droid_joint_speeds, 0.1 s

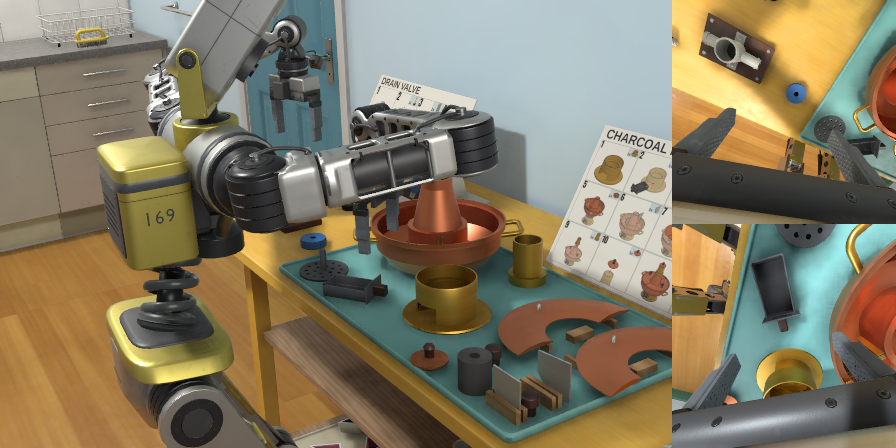R joints 97 16 -95 111 -85 84 -33, 336 4 133, 0 0 -100, 79 61 0, 110. L joints 108 82 -84 116 -77 110 -126, 337 370 248, 0 0 -100, 31 -95 0, 110. Torso joints 379. Base. Camera -314 -1312 712, 37 86 -35, 91 -42 -6

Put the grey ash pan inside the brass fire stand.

[-0.05, -0.01, -0.05, 0.00, -0.08, -0.04, 0.01, 0.00, 0.00, 0.00, 0.00, 0.00, 0.00, 0.00, 0.00, 0.00, -0.001, 0.000, 0.000, 0.00]
